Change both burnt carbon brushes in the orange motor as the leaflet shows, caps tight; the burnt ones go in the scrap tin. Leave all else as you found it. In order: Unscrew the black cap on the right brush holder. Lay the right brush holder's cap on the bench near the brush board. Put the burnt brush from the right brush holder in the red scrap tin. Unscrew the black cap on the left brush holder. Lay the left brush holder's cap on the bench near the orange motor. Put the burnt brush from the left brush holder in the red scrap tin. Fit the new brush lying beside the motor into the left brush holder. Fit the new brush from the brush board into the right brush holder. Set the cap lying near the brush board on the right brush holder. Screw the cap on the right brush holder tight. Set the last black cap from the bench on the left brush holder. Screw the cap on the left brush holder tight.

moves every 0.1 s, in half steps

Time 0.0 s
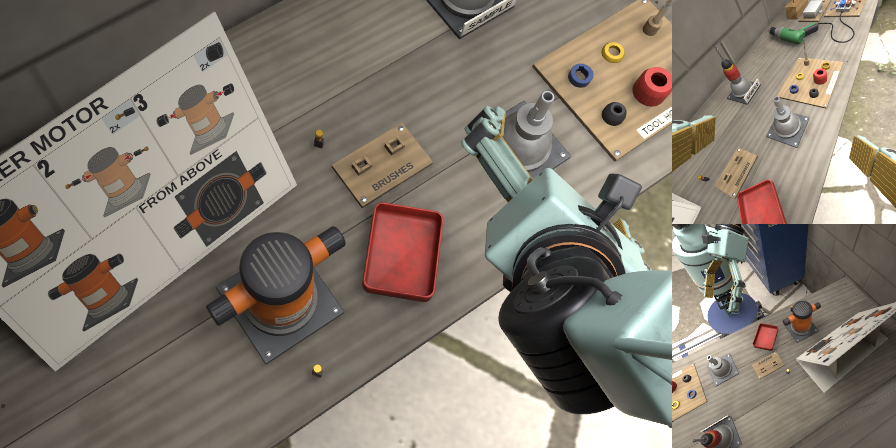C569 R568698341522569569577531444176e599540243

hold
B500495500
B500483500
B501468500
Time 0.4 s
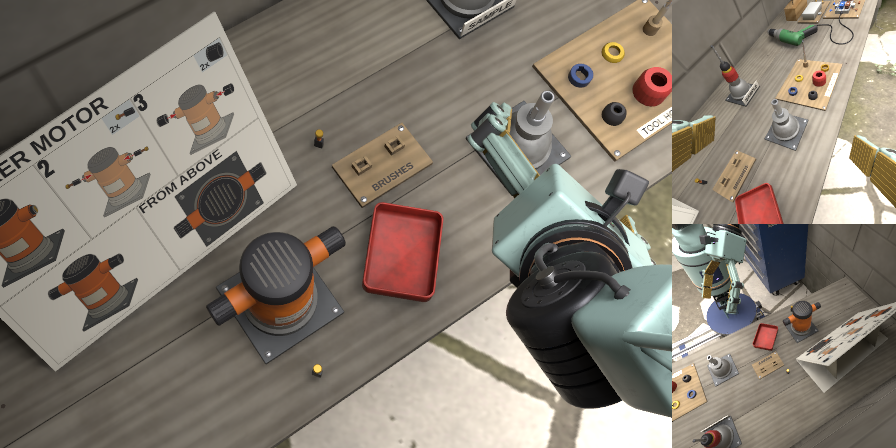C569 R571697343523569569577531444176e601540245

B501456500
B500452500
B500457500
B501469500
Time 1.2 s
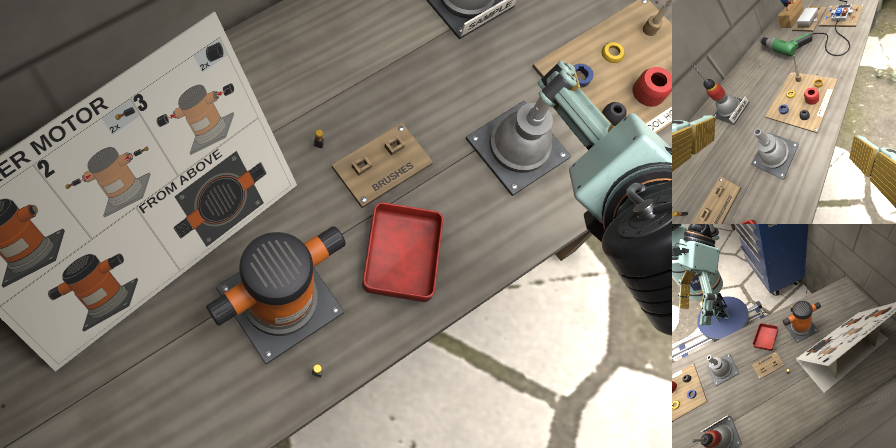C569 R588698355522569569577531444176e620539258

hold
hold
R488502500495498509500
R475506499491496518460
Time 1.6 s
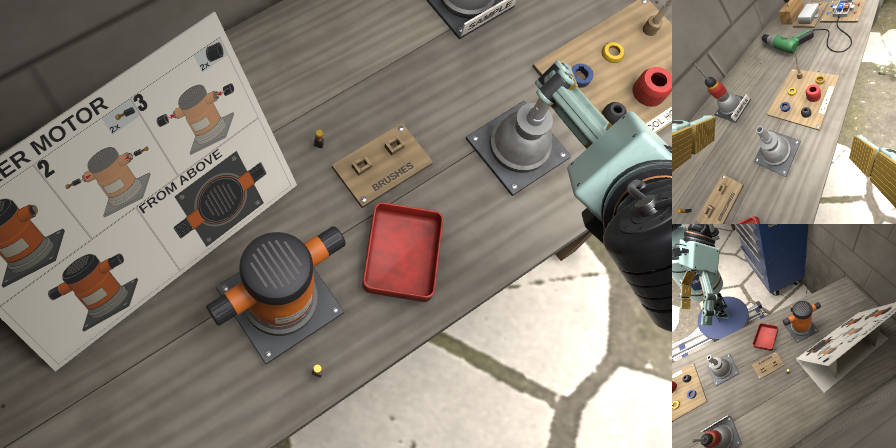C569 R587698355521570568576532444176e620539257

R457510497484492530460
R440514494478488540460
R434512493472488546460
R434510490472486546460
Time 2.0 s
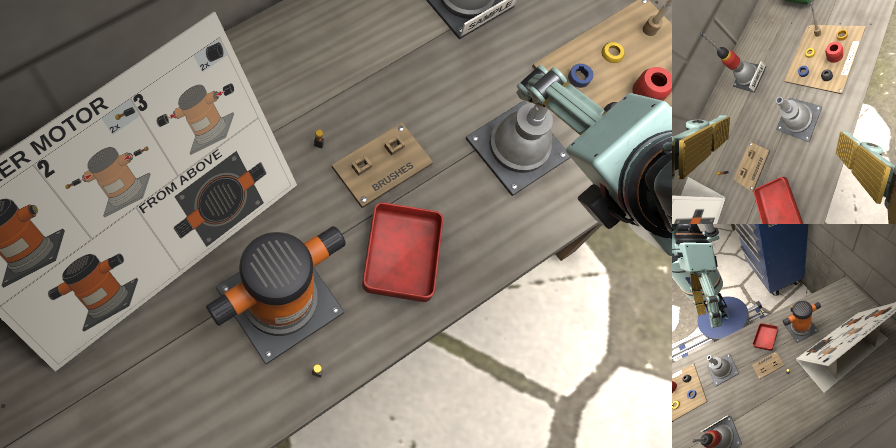C569 R574701354495583556569544442140e628537257

R438510490474486543460
R446508488477488538460
R451508489478488536460
R451508489478488536466
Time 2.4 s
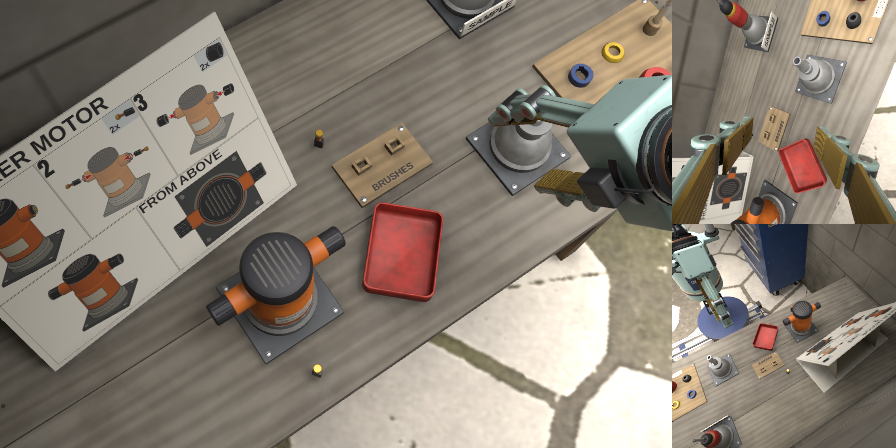C569 R563703351470586542561551440083e633536261

R448508485478488536500
R443510482476488535500
R441512481480492532500
R443514482487498529500
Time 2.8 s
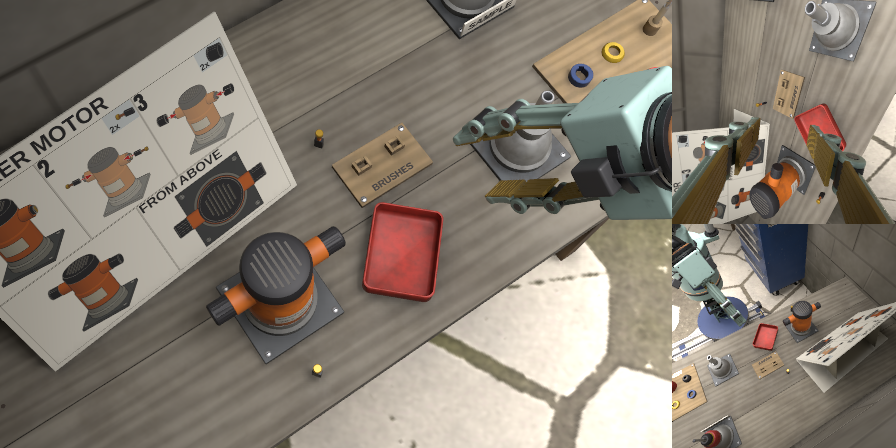C569 R551706348450582528553555435070e633539269

R446510481494502522500
R452510483500504516500
R456510480502506513500
R459512479505508510500
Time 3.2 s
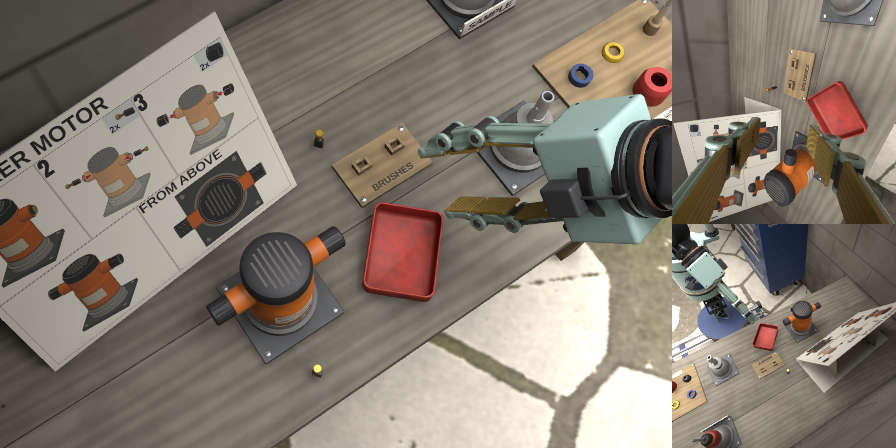C569 R542708344443577529545559433070e628541272

R459512479507508507500
R459514479507506504500
R460514478508506502500
R460514478509506501500
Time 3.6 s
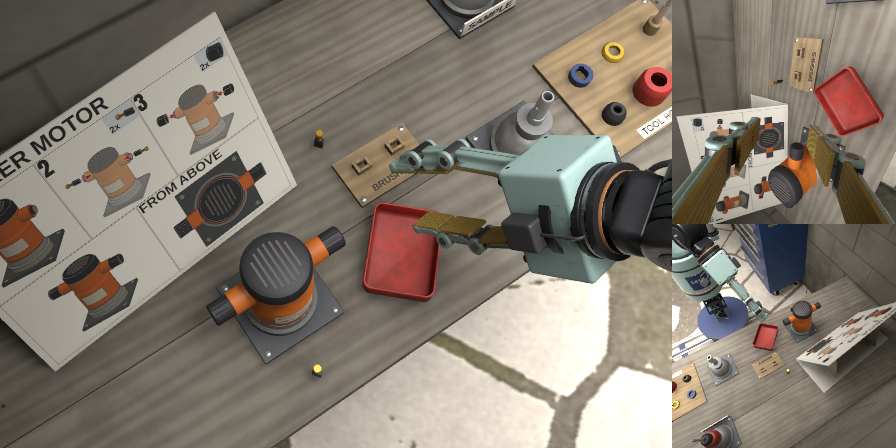C569 R534711340443574536540564434070e620544270

R461516476510506499500
R461516476511508497500
R462516474512508496500
R465516474511508493500
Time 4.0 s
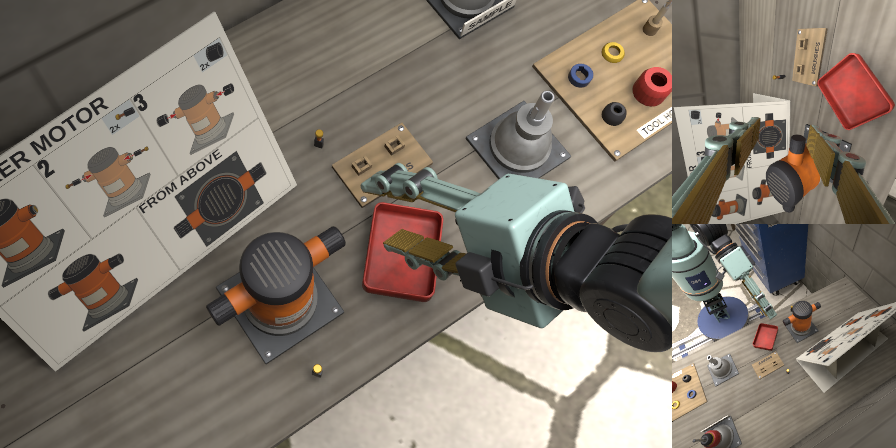C569 R525714335446572545538568437070e609546266

R467520473511508493500
R468522471511508490500
R469522470510508487500
R473522472510508487500
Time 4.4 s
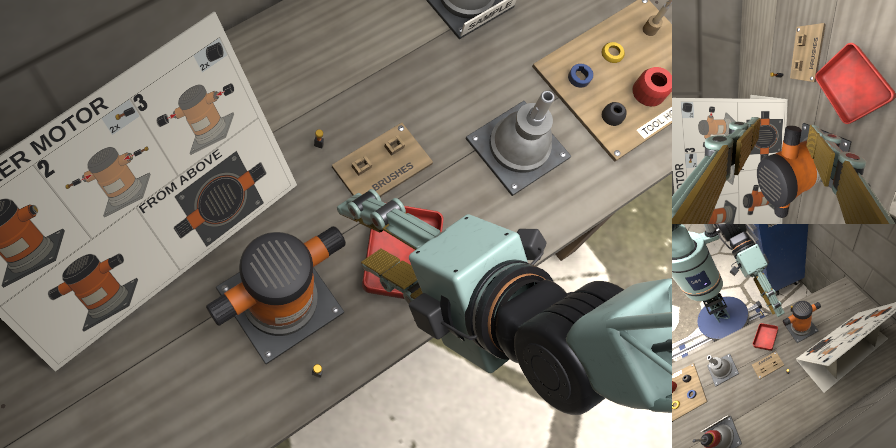C569 R518719328455572553540569440070e598550260

R481518477506508490500
R488512486504506493500
R495506492
R498504496
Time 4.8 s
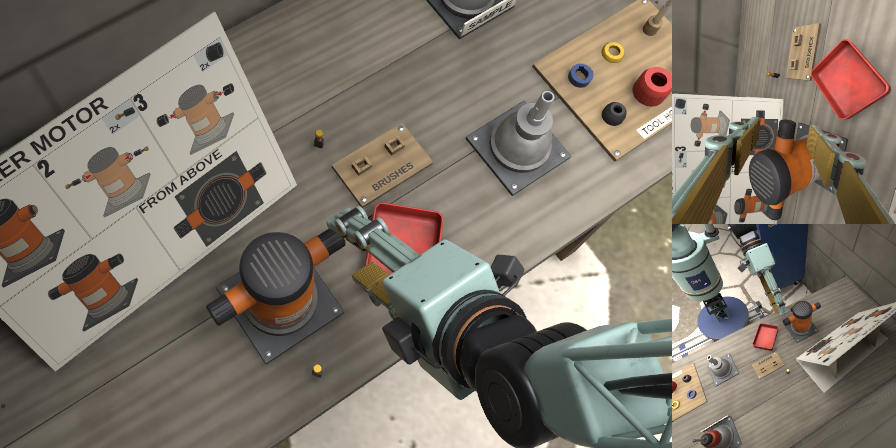C569 R515721325460572557541569441070e591552256

hold
hold
R494514506
R490528513500500500476
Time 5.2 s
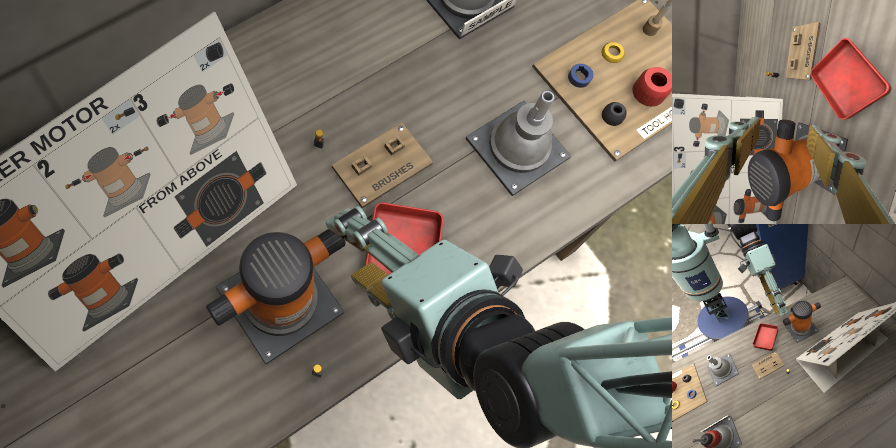C569 R515723326460572557541569441070e590553256

R481544524
R477546530
R478540529
R486528519
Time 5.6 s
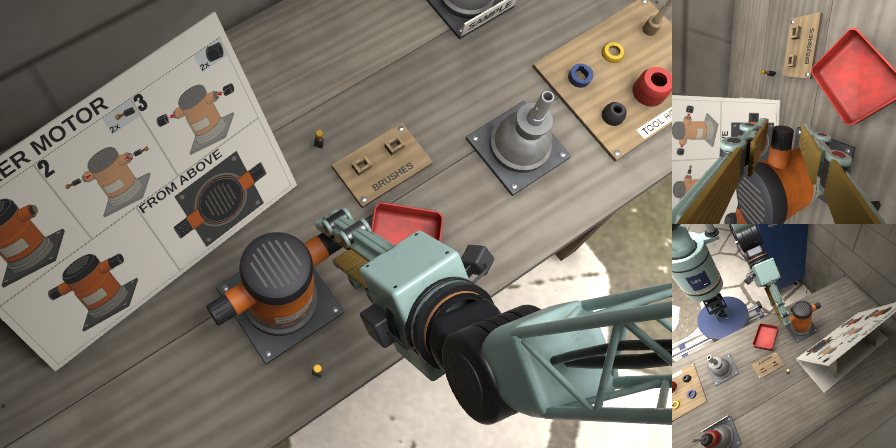C569 R510732332461572557541569441046e582561263

R492510509
hold
hold
R501498498500500500460
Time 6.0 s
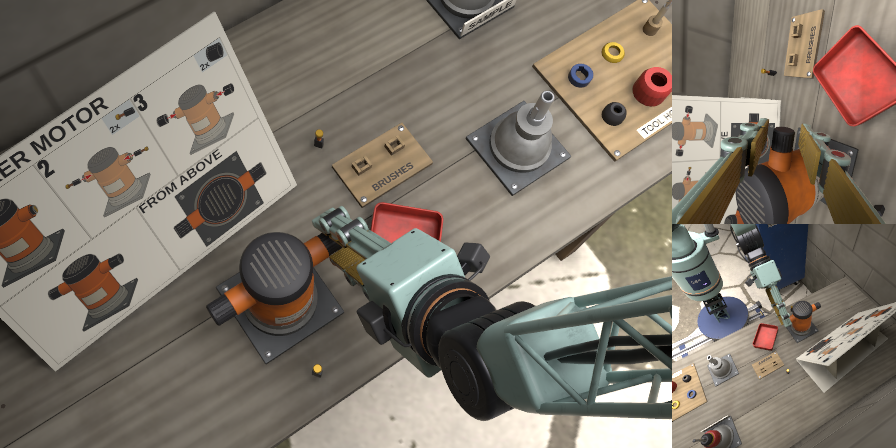C569 R510733332460572557541569441046e581562264

R500500500500500500460
R500500500500500500460
R500500500500500500468
hold
hold
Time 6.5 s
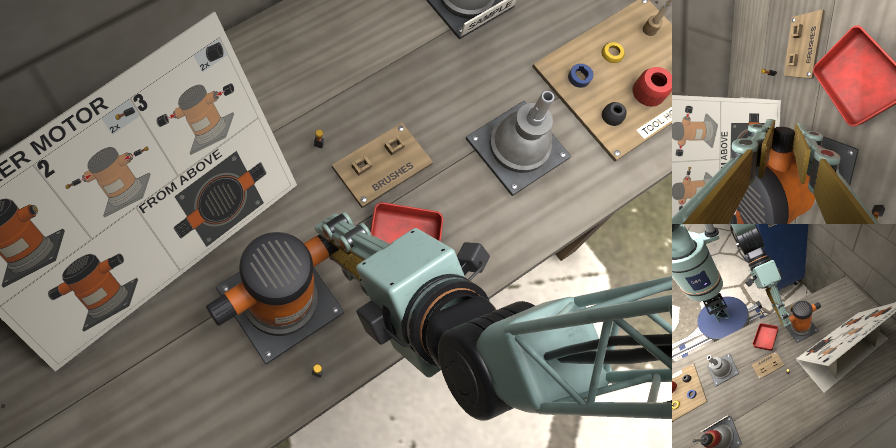C569 R510733332460572557541569441028e581562264

hold
hold
R502502501510500506500
R503502499519500514500
R501504498527500517500
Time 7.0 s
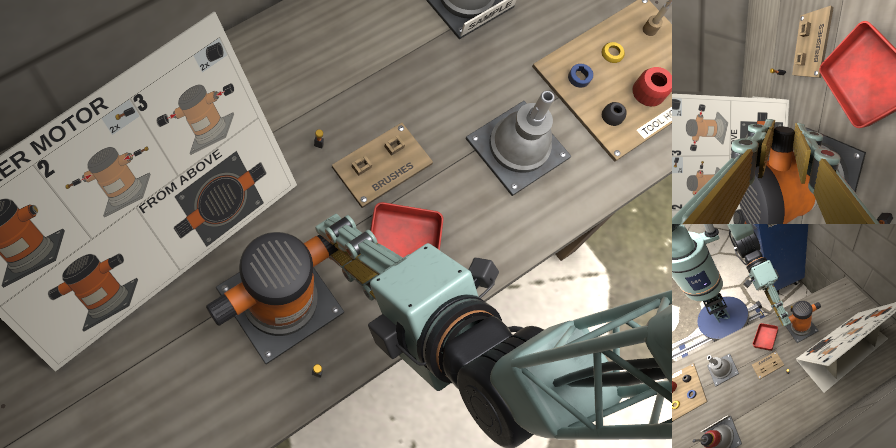C569 R510733332452561564534579450028e577566265

R502504501526504511500
R502504501527504514500
R500506500528502519500
R500506500531502519500
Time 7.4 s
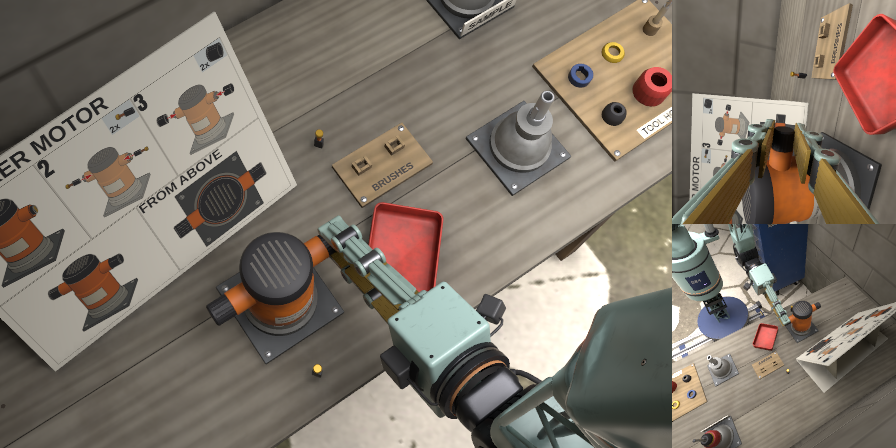C569 R510734331446537575521593469028e561581266

R499506502528504515500
R499504502524502515500
R499504502519500511510
R499502502511502505508
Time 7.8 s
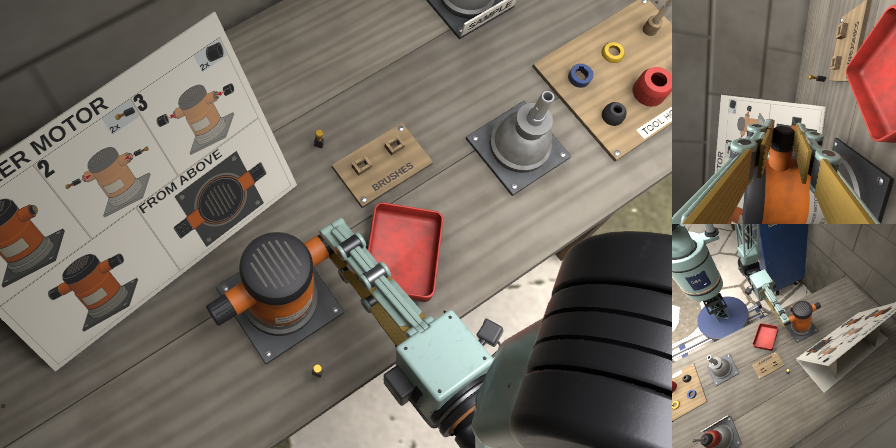C569 R510735331443517580510599486036e545602269

R499500502503502499500
hold
R502500501
R501492498
